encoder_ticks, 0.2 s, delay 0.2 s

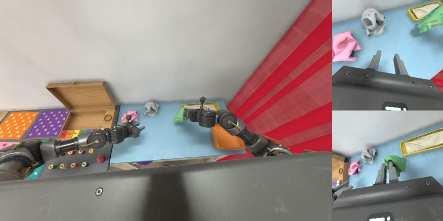R joints 16 34 -38 124 -38 -66 94, 494 -169 242, 68 23 -70, 6 -96 -26, 8. L joints 36 45 -86 111 -3 -40 60, 457 139 146, 54 -45 -71, -63 -78 1, 36. Torso joints 916. Base. Head -5 57. Camera 120 -6 839, 54 -5 -84, -9 -100 0
2230,2437,1618,3455,1618,1298,3119,8,2456,2555,1067,3314,2015,1594,2733,36,916,0,0,2048,1992,2697

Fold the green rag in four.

2286,2452,1613,3484,1479,1369,3208,7,2394,2551,1056,3294,2165,1730,2579,36,916,0,0,2048,1994,2697
